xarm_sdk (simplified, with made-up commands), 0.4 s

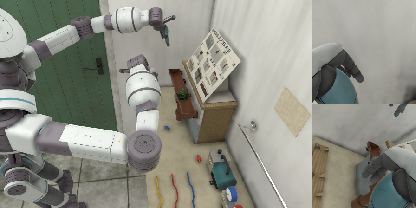R 677 -5 380, 13 -11 -99, 72 69 2, 100, tips 21 -2 153, 34 118 155, 9 118 155. L 951 306 477, 30 -11 -95, -34 -94 0, 42, tips 21 -15 153, 22 -100 155, 8 -54 93. Base. Camera 239 -914 1161, 35 66 -66, 89 -45 2
right.set_servo_cartesian([677.4, -5.5, 380.2, 178.8, 9.8, 133.8])
right.set_gripper_position(714)
right.move_thumb(21.1, -2.3, 153.5)
right.move_index(33.9, 118.1, 154.6)
right.move_middle(9.3, 118.2, 154.7)
left.set_servo_cartesian([951.2, 306.2, 477.4, -180.0, -18.9, -19.8])
left.set_gripper_position(298)
left.move_thumb(21.2, -15.2, 153.0)
left.move_index(21.5, -100.4, 154.8)
left.move_middle(8.5, -54.2, 92.6)
base.move(0.0, 0.0, 0.0)

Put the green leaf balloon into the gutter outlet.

finish()
